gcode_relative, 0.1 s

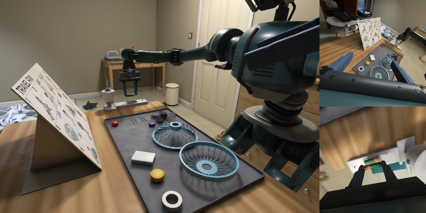R 452 -471 73, -1 2 -100, 100 5 -1, 49. L 412 286 348, 51 -74 -44, -79 -60 9, 110. Base. Camera 632 473 362, -33 -87 -36, -94 35 2

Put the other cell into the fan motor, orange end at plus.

T1 G91 G1 X-0.6 Y-5.7 Z-0.3 A-0.2 B0.0 C0.9 S44.0
